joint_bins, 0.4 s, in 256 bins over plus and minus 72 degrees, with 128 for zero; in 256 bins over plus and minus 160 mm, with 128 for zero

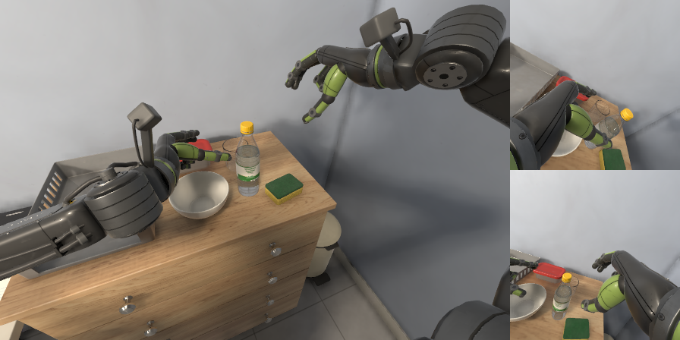R joints 143 82 -108 127 79 -57 62, 448 -268 298, 44 36 -82, 89 -10 44, 70, tips 15 4 125, 24 89 125, 7 89 125, -10 40 66, -21 39 59. L joints 79 24 -74 122 19 -75 147, 496 -85 207, 38 -86 -35, -91 -41 0, 96, tips 15 11 123, 23 -100 126, 7 -104 125, -10 -40 66, -21 -39 59. Torso joints 341. Camera 101 -34 460, 72 -29 -64, -37 -93 0

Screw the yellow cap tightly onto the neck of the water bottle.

done
